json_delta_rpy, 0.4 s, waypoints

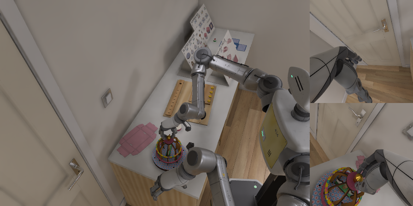R 594 -135 216, 0 0 -100, 100 6 0, 22, tips 15 30 134, 26 69 135, 7 67 135, -11 46 61. L 569 250 414, 0 0 -100, -96 -29 0, 104, tips 9 10 133, 25 -112 135, 6 -113 135, -11 -113 131. Base. Camera 531 625 1310, 11 -68 -73, -99 -8 -7

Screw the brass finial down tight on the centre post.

{"right": {"position": {"x": 0.0, "y": 0.0, "z": -0.3}, "rotation": {"roll": -0.2, "pitch": 0.1, "yaw": 0.2}, "grip": 0.31, "thumb": {"thumb_x": -1.0, "thumb_y": -5.1, "thumb_z": -0.2}, "index": {"index_x": 0.0, "index_y": 6.2, "index_z": 0.0}, "middle": {"middle_x": 0.2, "middle_y": 7.8, "middle_z": 0.0}, "ring": {"ring_x": 0.0, "ring_y": -2.0, "ring_z": 5.0}}, "left": {"position": {"x": 0.2, "y": -0.2, "z": 0.0}}, "base": {"forward": -0.2, "left": 0.1, "turn_left": 0.0}}
